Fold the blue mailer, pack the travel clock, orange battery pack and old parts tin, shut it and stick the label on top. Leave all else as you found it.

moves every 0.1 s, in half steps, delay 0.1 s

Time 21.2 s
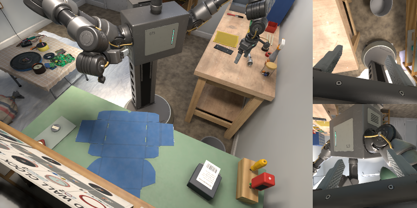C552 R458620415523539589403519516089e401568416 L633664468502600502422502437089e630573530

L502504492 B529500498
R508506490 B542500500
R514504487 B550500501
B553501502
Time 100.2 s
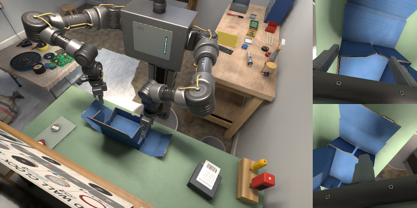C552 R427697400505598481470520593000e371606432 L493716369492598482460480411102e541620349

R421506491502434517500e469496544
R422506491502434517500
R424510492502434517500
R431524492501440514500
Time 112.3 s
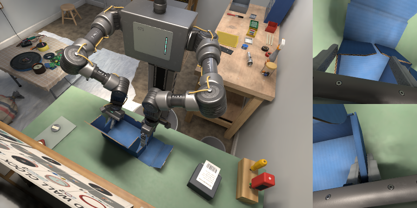C552 R439725378472587459414496551012e411626403 L495715357491598483452481414106e550619347

R487534502498500504497
R488532500494500506500
Re521524495
hold
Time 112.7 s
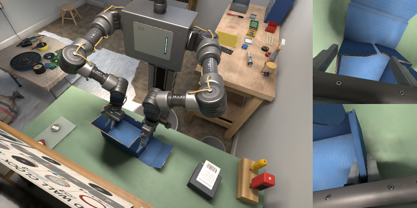C552 R439725378474589462414497551010e409626404 L495715357491598483452481414106e550620347

hold
hold
R487532499493498508504
R487536499
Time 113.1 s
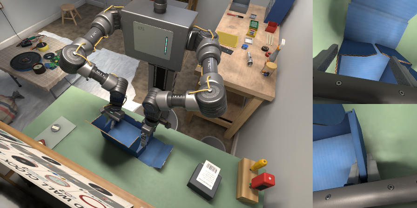C552 R439726378474589462414497551010e410626404 L495715357491598483452481414106e550619347

R487538499
R486538497490500510497
R486536497
hold
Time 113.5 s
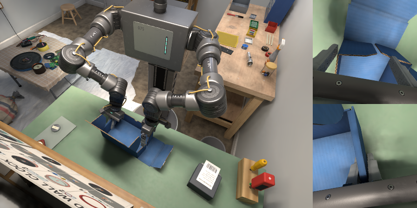C552 R440726379475590464414496551012e409626404 L495715357491598483452481414106e550619347

hold
R484534496487500511500
hold
R484534496487500511497
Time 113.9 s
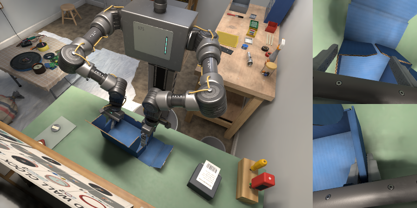C552 R440726379475590464414497551012e408626404 L495715357491598483452481414106e550619347

hold
R484534496486500513495
hold
hold
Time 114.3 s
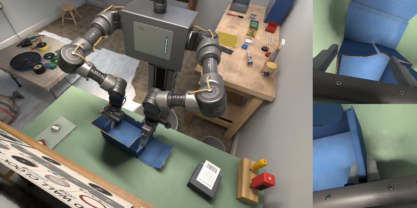C552 R440726379476590464414498552009e408626404 L495715357491598483452481414106e550619347

hold
R487520495
R488504493488498514500
R490488492
R495476493488498514517
R498480495
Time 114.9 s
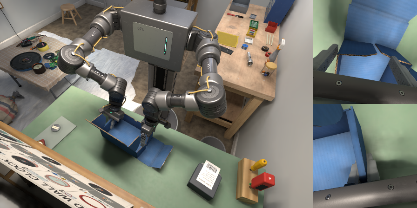C552 R439725379475589463415497552009e409626404 L495715357491598483452481414106e550619347

R500490496
hold
hold
hold
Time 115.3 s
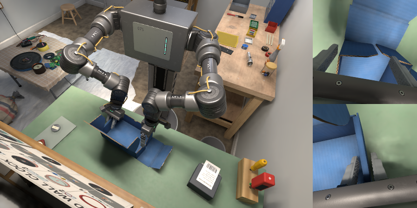C552 R439723378471587460414496552026e412624403 L495715357491598483452481414106e550619347

hold
hold
R493504496503502504504e512492495
R487506495505504507500e523486492
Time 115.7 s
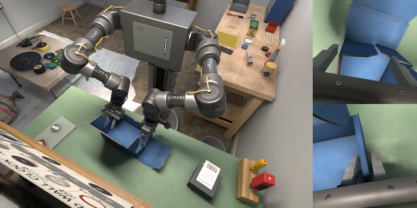C552 R439723378470586459414495551026e413624402 L495715357491598484452481414106e550619347

R491510495503504506500
R496514498
R497520501
R496526503
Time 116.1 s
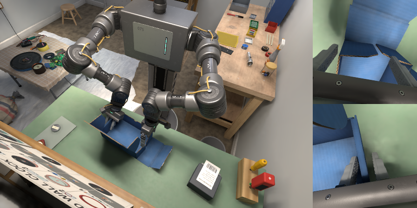C552 R437724377467586462416491553030e416623401 L495715357491598484452481414107e550619347

R495532502
R492536502
R491538500
R489538499
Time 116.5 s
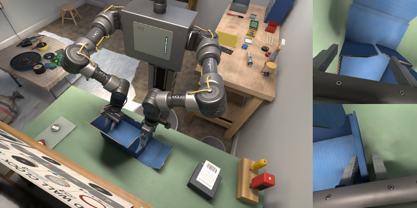C552 R438726378469588465415492553030e414624402 L495715357491598483452481414107e550619347

R489538499
hold
hold
hold
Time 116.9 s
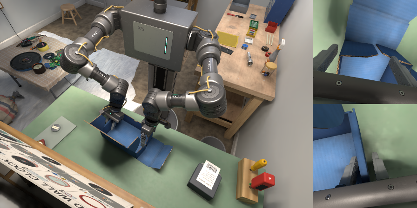C552 R438726378471590467415492552030e412624403 L495716357491598483452481414107e550620347

R491520495485500510496 L496490498503500499503
R496506495483498506500 L497472496
R500494496481498505500 L496446495
R504484497484496505481 L505428496
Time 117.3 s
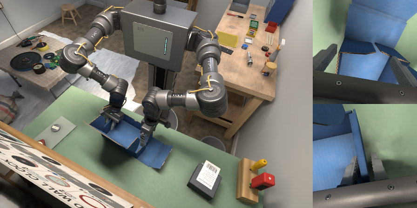C552 R438726378472589465415494552026e412624403 L495712357491598484452482414110e551618347

R504486500 L528428486
L556444474501504498460
L558468470499520497460
L548486476498538495460e555484503
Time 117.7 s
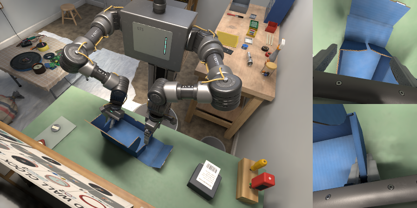C552 R439723378472587460414496551010e413623402 L502698353491598485450482415109e559608348

R498502499499500502497 L539496483497550494460e543488505
R497502501 L532498488495556493460
L534502489496558491460
L534502489498560492460
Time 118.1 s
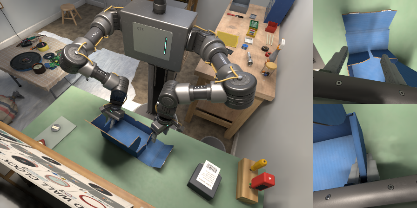C552 R439724378472587459414497551009e413623402 L510697349490598485422483440061e570605349

R498502504501496503500 L535502487497560494460
R495502509501492503500 L534502489495558493460
R491500516500490504500 L534502489495558493500
R490500518500490504500 L532502488495558493500e535496508
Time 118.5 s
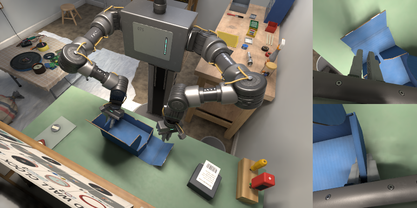C552 R439724379474587458413497549009e411623403 L517698347490599487403487478004e578606349

R490502518501488503500 L535502487496560491500e532492508
R493502517501488503500 L535502487496560491500
R492502514501490503500 L534504489498560492500
R493500512500492504500 L531502490497556494500
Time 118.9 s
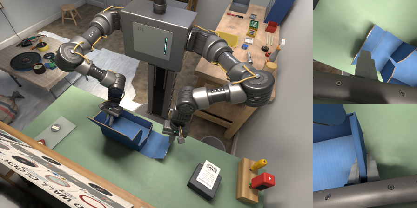C552 R437724383477587456409497542009e408623404 L524698344490599488402493520000e585605351

R496500507500494504500 L520500493497534496500
L508500498498514499500
R497502501
hold
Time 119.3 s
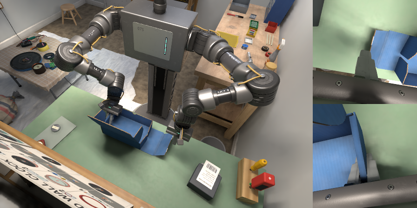C552 R437723384478587455408497539009e406623405 L527698343490599489409495541000e590605352

hold
L498540499503500504500
L499578497504500509500
L499600497505500512500e515568497
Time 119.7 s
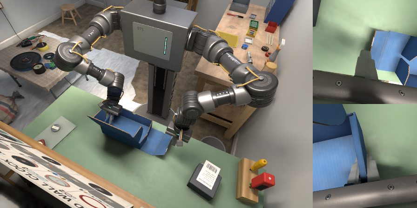C552 R436724384478587455408497539009e406623405 L527703343488599490409493541000e590607352

L497598496505500512500
L486588501505500512500
L476572507503502515500
L465526513500504525500
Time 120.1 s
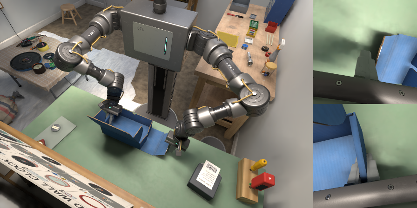C552 R436724384478587455408497539009e406623405 L525722343480598494410484541000e591621351

L462484515495506534500
L464472515493506533500
L469484515492504527500
L473496512495504522500
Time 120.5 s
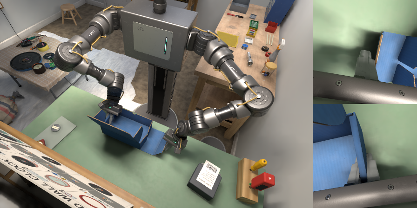C552 R437723384478587455408497539009e406623405 L518721346460592493417468545000e599627354

L472496510495504522500
L474484511492504518500
L474470513491504516500
L470460513487504516500
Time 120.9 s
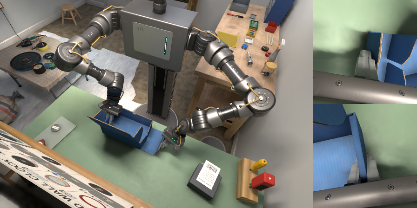C552 R436724384478587455408497539009e406623405 L512719348448585489423459549000e604631357

L466460516483502514520e506494501
L464464512482502513500
L465470510484502512538
L463478509491504509500
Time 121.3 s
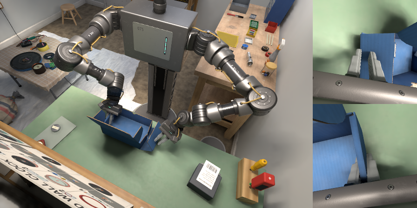C552 R436724384478587455408497539009e406623405 L506711350440578481428458555023e605631358

L459484512497504505519
L457490513501502503500
L452494517501500503506
L446500518498498499500
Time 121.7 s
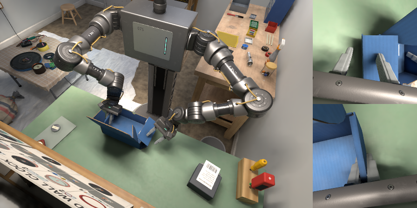C552 R436724384478587455408497539009e406623405 L498708353437575480430457557055e601631355

L445506520497496494505
L447512521497494489500
L449518522496492486500e391488470
L468522517493488480500
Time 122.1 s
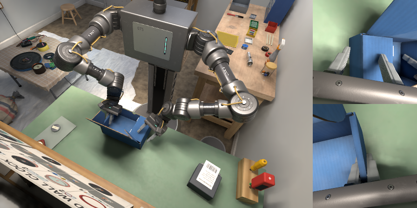C552 R436724384478587456408497539009e406623405 L487709357441577477427461556060e586632350

L487522511489484474500
L499520506489482471500
L501520503489482471493
L504520500488484473500
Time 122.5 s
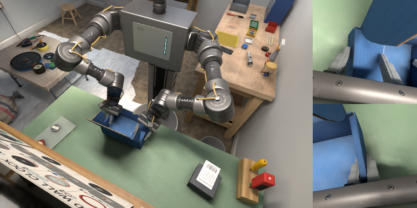C552 R436724384478587456408497539009e406623405 L484713360458584466416478550060e560626347

L508520498488486475485
L510520499491486479500
L507522499494488483500
L507528499496492486500
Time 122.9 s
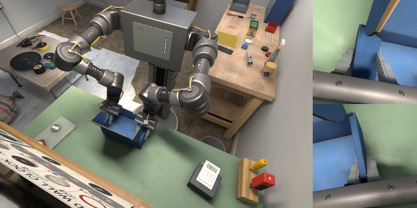C552 R436724384478587456408497539009e405623405 L485717360475586456409495542045e537622350

L505530498
L503522499
L503510499
hold
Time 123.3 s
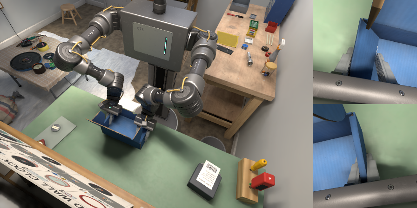C552 R436724384478587456408497539009e406623405 L485722359480587454408500540045e530626352

hold
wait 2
L505502498500498500490
L511504497499498497479
L515504494498498495500
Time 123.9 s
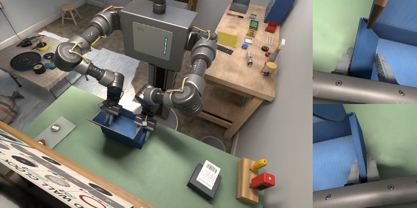C552 R436724384478587455408497539009e406623405 L486722359480587454408500539045e531626352

L515504494498498495476
L512504495497496496500
L509506496498496495491
L509506496498496495492
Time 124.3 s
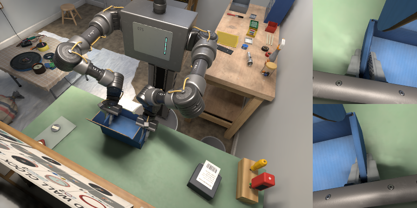C552 R436724384478587455408497539009e405623405 L489722358482587453408502538017e532626352

L504504497497498496494e481496510
L504504497497498496494
L501504498497498496495
L501504498497496494495
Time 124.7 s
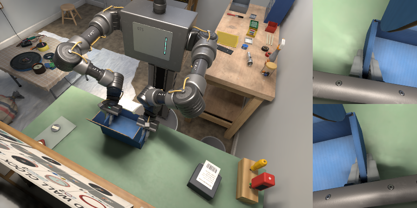C552 R436724384479587455408497538009e405623405 L489723358482587453408501539009e532625351

hold
hold
L501504498497496494510
hold
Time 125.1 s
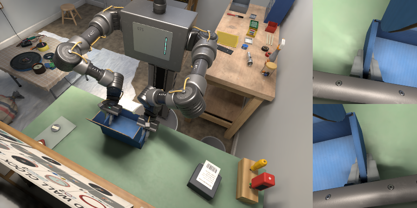C552 R436724384479587455408497538009e405623405 L489723358481587453408501539008e533625351

L502506496
R498500499 L502508496
L504512497
L504520497499498497491
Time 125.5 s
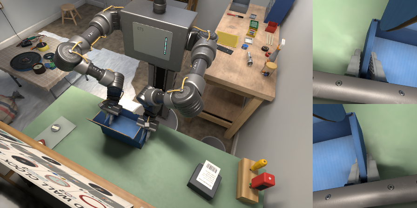C552 R437724384478587455408497539009e406623405 L490723358484586453407503538019e531626352

L506528497
L507532495
L508534493
L508534493
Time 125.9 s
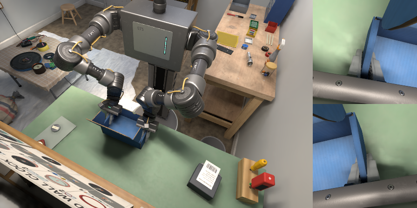C552 R437724384478587456408497539009e406623405 L490725358485588455407504537012e532627352

L508530493491500500497
L508528493490500501497
hold
L508528493
